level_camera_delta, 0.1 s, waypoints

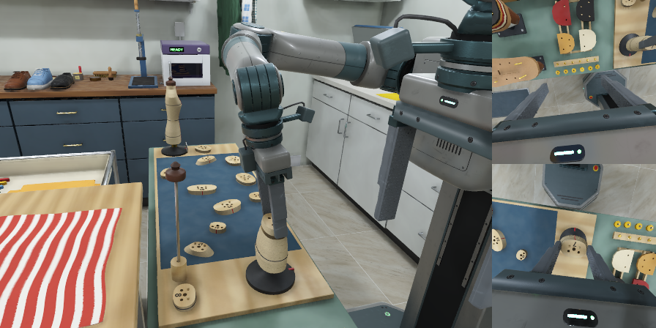R 66 358 554, 17 98 4, 24 0 -97, 63. L 198 212 289, 0 100 0, -27 0 96, 128. Base. Camera 509, 1 40 92, 100 -3 0

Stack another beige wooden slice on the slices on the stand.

R500506500500500500496 L500500500500500500500 B500500500
